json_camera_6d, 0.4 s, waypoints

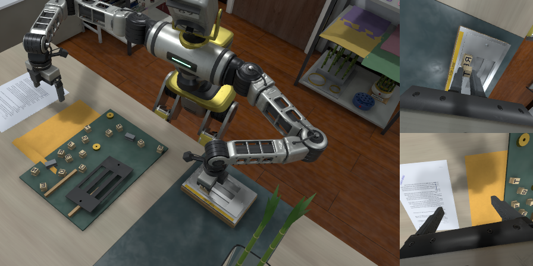R -546 -153 1279, -12 63 77, 85 47 -25, 110. L 36 169 1153, -5 55 84, 55 -68 48, 17. Base. Camera 1075, 13 -63 -77
{"right": {"position": [-0.546, -0.153, 1.279], "rotation": [0.514, -0.620, 0.593, 0.849, 0.468, -0.247], "gripper": 0.110}, "left": {"position": [0.036, 0.169, 1.153], "rotation": [-0.833, -0.485, 0.266, 0.551, -0.684, 0.478], "gripper": 0.017}, "base": [0.000, 0.000, 0.000]}

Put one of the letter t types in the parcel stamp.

{"right": {"position": [-0.547, -0.153, 1.279], "rotation": [0.514, -0.620, 0.592, 0.849, 0.468, -0.246], "gripper": 0.110}, "left": {"position": [0.050, 0.185, 1.156], "rotation": [-0.792, -0.533, 0.299, 0.609, -0.652, 0.451], "gripper": 0.013}, "base": [0.000, 0.000, 0.000]}
